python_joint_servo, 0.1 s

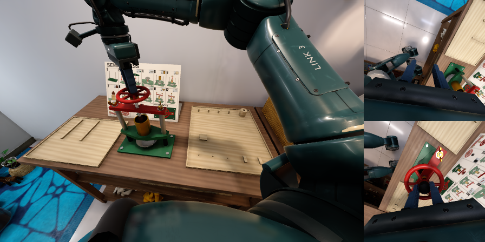R joints 121 11 -102 69 -60 96 -47, 494 -32 291, 0 -1 -100, 97 23 -1, 27. L joints 119 65 -81 119 -60 113 -53, 325 271 301, 0 0 -100, 91 -41 0, 42. Torso joints 290. Base. Head -24 42. Camera 105 -34 465, 68 -30 -67, -41 -91 0
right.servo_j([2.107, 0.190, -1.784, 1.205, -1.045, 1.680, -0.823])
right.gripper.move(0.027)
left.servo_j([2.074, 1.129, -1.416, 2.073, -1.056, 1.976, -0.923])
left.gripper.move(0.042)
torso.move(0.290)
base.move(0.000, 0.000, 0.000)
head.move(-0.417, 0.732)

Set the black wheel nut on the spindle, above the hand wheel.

right.servo_j([2.143, 0.178, -1.860, 1.205, -0.992, 1.636, -0.331])
right.gripper.move(0.001)
left.servo_j([2.072, 1.128, -1.417, 2.070, -1.058, 1.976, -0.925])
